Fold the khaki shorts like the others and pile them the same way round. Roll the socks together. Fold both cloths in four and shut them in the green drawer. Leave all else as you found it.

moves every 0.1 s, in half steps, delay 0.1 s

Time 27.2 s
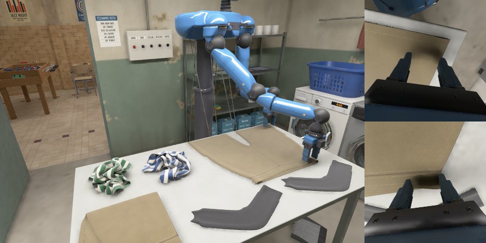C522 R656653483500600501591500541056e596578533 L642652587500600500591500540057e610608659

hold
hold
hold
hold
R500504500 L500506500
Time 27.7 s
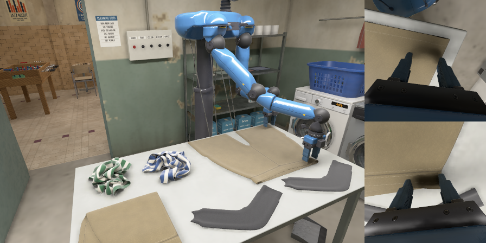C522 R656653483500600500591500541056e596578533 L642652587500600500591500540054e610608659

R500512500 L500512500
R500516500 L500516500
R500518502 L498518500
R500516500 L498516500
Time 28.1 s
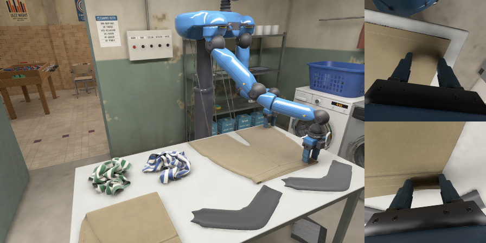C522 R656655483500600500591500541056e597577533 L642655587500600500591500540054e610608659

R500512500498500500497 L500512500
R498510502498500500496
R498510502500500500509
R500510500502500500490
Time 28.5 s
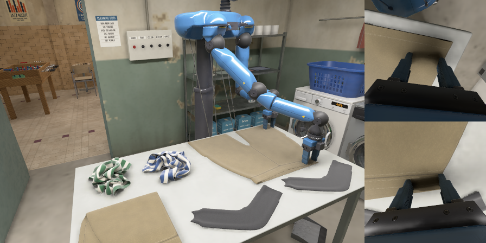C522 R656656483500600499591500541055e597576532 L642657587500600499591500540054e610608659

R500510500502500500503
L500506500
hold
hold
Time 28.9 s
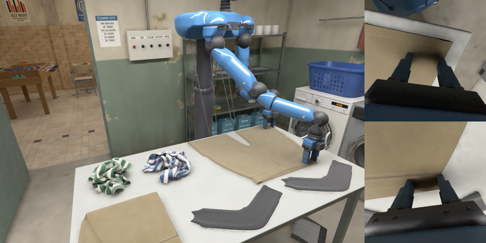C522 R656656483500600500591500540046e597576532 L642657587500600499591500540054e610608659

hold
hold
hold
R498508502500500500493 L502506500502500500494
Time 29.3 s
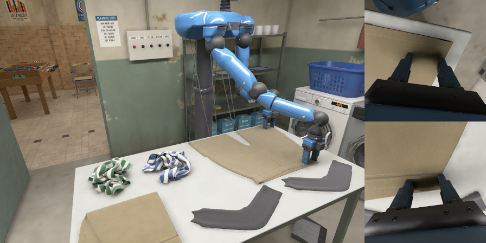C522 R656656483500600500591500541055e597576532 L642657587500600499591500540054e610608659

hold
hold
hold
hold
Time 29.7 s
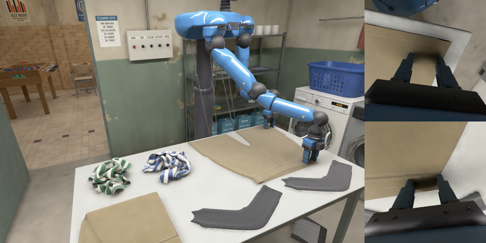C522 R656656483500600499591500541048e597576532 L642657587500600500591500540048e610608659

hold
R496508499502500500493 L498506500500500500493
R494508499 L496506499
R494508499502500500492 L496504499502500500492
R492508499 L494504499
